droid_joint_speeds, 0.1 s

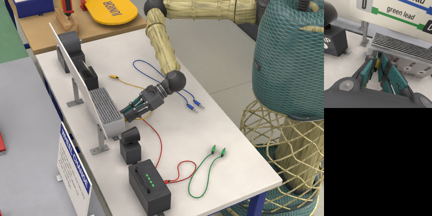R joints 84 28 83 119 15 76 91, 770 91 64, 88 22 -42, 24 -97 -1, 13. Torso joints 575. Camera 966 1433 1313, -18 -72 -67, -97 23 2

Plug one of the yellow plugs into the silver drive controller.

[0.00, 0.01, 0.00, 0.04, -0.01, 0.03, 0.01, 0.74, 0.000]
